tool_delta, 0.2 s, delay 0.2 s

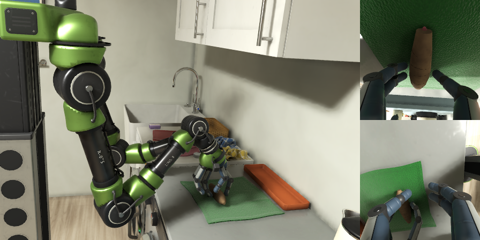R 137 514 956, 0 100 0, -99 0 -16, 33, tips 0 -26 146, 12 25 146, -12 25 146. L 187 586 1063, 10 89 -44, 98 0 22, 50, tips 0 34 145, 12 -33 146, -12 -33 146. Base. Camera 1466, 2 27 96, 100 -7 0

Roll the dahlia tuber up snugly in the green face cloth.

R501499504500500500501t500500500i500500500m500500500 L503491462500503499495t500496500i500505500m500505500 B500500500
